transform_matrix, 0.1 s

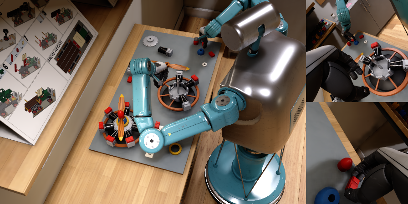R 456 -260 29, 1 1 -100, 67 -74 0, 27, tips 15 25 124, 21 67 126, 4 68 125. L 418 203 214, 0 0 -100, -7 100 0, 28, tips 15 -25 125, 22 -68 126, 4 -68 126. Base. Camera -181 997 1427, 38 -46 -81, -83 -56 -7
right matrix: 0.743 0.669 0.006 0.456 0.669 -0.743 0.005 -0.260 0.008 0.000 -1.000 0.029; gripper: 0.027; thumb: 0.015 0.025 0.124; index: 0.021 0.067 0.126; middle: 0.004 0.068 0.125
left matrix: -0.997 -0.074 -0.003 0.418 -0.074 0.997 0.002 0.203 0.003 0.002 -1.000 0.214; gripper: 0.028; thumb: 0.015 -0.025 0.125; index: 0.022 -0.068 0.126; middle: 0.004 -0.068 0.126
base: 0.000 0.000 0.000

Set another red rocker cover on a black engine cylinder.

right matrix: 0.743 0.669 0.006 0.456 0.669 -0.743 0.005 -0.260 0.008 0.000 -1.000 0.031; gripper: 0.012; thumb: 0.017 0.045 0.119; index: 0.021 0.053 0.122; middle: 0.004 0.062 0.123
left gripper: 0.029; thumb: 0.015 -0.025 0.124; index: 0.022 -0.069 0.126
